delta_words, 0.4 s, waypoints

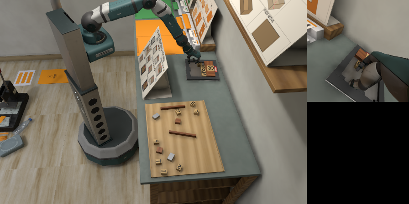R 288 1127 1300, -6 99 11, 100 7 -3, 20, tips 15 23 125, 15 71 125, 7 43 74. Base. Camera 1172, 0 77 63, 100 0 0

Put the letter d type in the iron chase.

R right 10 down 12 tipaway 0t500500500i500500500m500500500 B500500501
